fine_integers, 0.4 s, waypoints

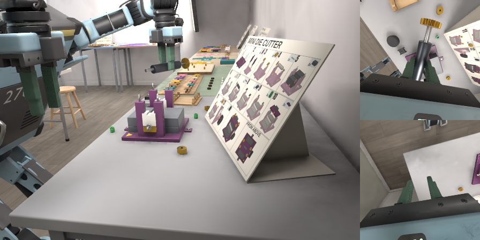R 370 -284 187, 0 -1 -100, 1 100 -1, 37. L 485 190 183, 0 0 -100, 81 -59 0, 28. Base. Camera 689 -704 311, -18 93 -33, 98 17 -4
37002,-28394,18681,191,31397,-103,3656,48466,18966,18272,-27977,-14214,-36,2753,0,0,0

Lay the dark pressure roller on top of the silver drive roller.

36964,-28394,18692,190,31386,-85,3656,47161,9136,16301,-23054,-21297,-75,1642,3,-1,0
